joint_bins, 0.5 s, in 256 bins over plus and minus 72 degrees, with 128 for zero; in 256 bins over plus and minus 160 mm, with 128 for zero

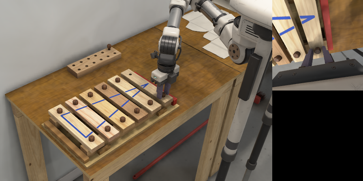R joints 17 105 -89 142 -80 79 -56, 413 246 82, 0 1 -100, 0 -100 -1, 31. Torso joints 615. Base. Camera -293 1127 994, 54 -56 -63, -69 -72 4

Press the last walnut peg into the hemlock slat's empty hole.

132 132 141 125 141 134 123 73 128 128 128 128
